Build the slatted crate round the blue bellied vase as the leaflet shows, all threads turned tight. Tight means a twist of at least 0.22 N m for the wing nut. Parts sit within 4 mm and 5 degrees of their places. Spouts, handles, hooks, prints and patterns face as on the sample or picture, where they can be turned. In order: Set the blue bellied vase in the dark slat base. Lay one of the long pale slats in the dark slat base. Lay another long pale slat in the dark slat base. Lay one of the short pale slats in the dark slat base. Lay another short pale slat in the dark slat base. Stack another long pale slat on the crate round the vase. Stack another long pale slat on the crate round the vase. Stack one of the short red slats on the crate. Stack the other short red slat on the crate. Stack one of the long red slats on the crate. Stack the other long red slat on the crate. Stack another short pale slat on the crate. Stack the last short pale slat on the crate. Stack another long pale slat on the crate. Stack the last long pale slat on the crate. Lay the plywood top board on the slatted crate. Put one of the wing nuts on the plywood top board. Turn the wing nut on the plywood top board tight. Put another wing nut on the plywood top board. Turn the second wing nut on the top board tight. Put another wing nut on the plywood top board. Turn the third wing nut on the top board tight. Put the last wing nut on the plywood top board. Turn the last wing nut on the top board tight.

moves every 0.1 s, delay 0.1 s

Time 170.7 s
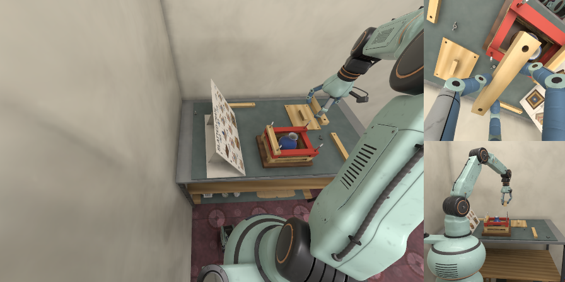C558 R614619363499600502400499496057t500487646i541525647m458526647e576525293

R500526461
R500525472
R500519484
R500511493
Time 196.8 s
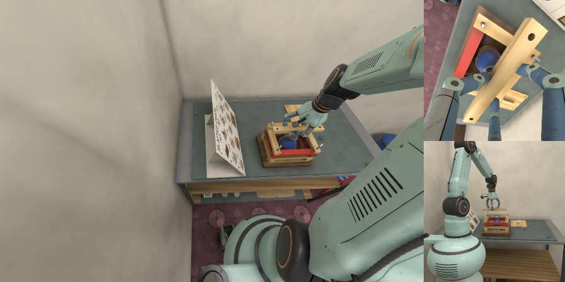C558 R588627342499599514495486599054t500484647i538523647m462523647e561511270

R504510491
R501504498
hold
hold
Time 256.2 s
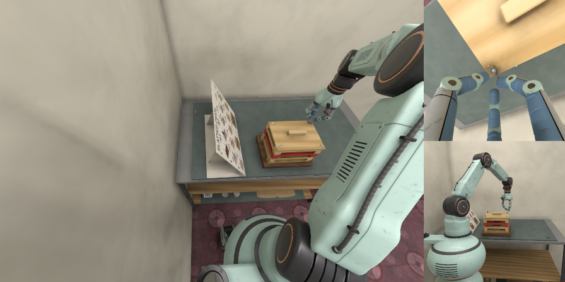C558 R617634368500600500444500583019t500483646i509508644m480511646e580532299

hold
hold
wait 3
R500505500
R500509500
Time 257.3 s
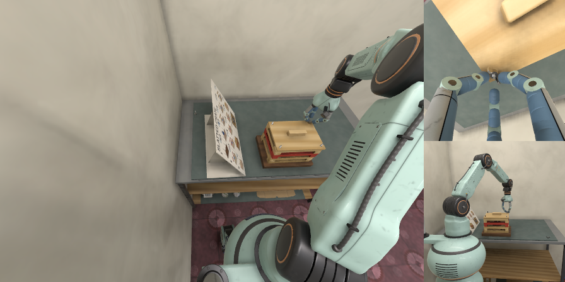C558 R617638368500600500444500583021t500483646i513508647m480511646e581533301

hold
hold
R502500500500520500500
R504500499500540500500
R505500497500546500500
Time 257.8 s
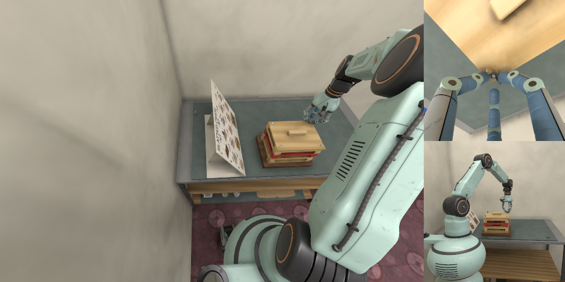C558 R618638368500600500463500593021t500483646i514508647m480511646e581533301

R505500497500545500500
R504500496500541500500i495500498
R503501496500535500500i488501496
R501501497500527500500t500499501i481502494
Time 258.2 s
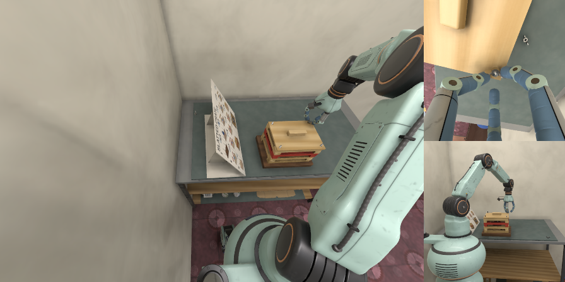C558 R619638366500600500526500597026t500484646i524506649m480511646e582533300

R499500498500518500500t500497502i478503494
R499500499500511500500t500494503
Rt500491503
R499501501
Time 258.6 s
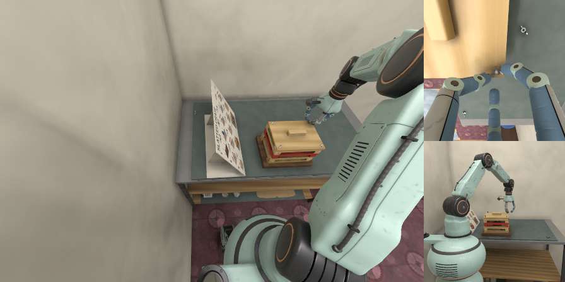C558 R620638365500600500547500589027t500486646i527504649m480511646e582533299

hold
R498501500500503500500
R499501498500516500500
R499501497500527500500
R499501498500520500500
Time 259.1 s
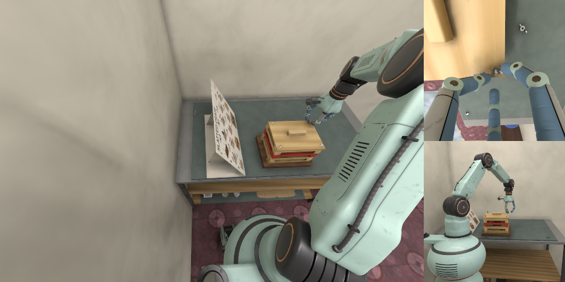C558 R620638365500600500554500584028t500485646i529502649m480511646e582532299

hold
R498501501499503500500
hold
hold
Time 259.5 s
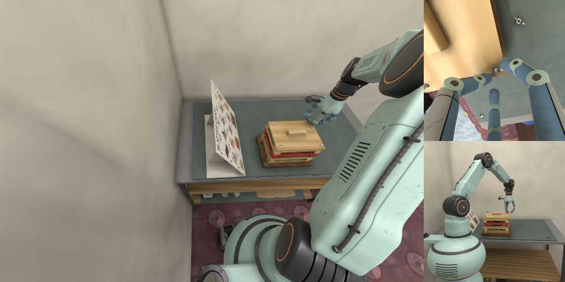C558 R621638364500600500567500574030t500486645i532499649m480511646e582532299

R497501505500480500500t500497501i478504496
R496500508500457500500t500499500i493500499
R493500508499448500500t500501500i502498500m501499500
R492498506500450499500i504498500m504498500
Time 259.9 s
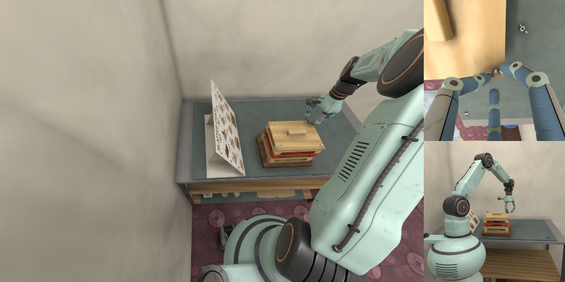C558 R620638366500600500540500592027t500485646i527503649m480511646e582533300

R494492504500461499500i506499501
R497485502500474500500i503500500
R499478500500487500500t500497500i499501500m502499500
R504475498500495500500t500496500i492505499
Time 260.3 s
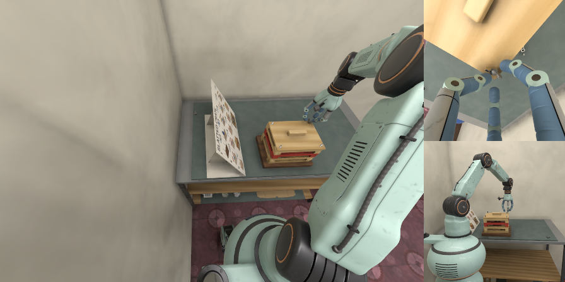C558 R618635367500600500483500599026t500487646i531500649m484510646e581532299

R519482492500496500500t500496501i489505499
R537494485499493500500i489505498
R547508481499490500500i492505499
R550518480500488500500t500499500i494504499m499500500
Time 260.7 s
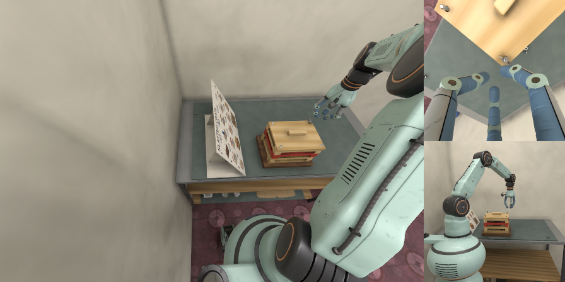C558 R626627364500600500474500597023t500482646i522505648m485509646e583530296

R550522480500486500500
R549523481500485500500
R549526481500484499500
R548527481500483499500
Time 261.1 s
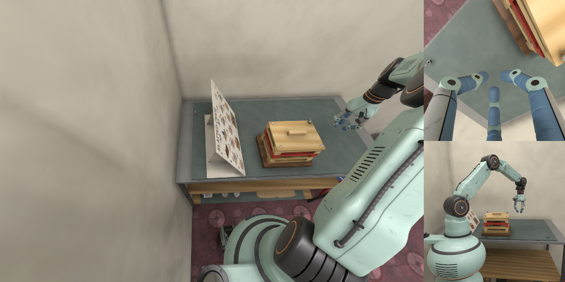C558 R648636355499600500455500589021t500481646i517509647m484509646e596538296

R548528480500482499500
R547528481500482499500
R546528482500483499500
R546529482500484499500
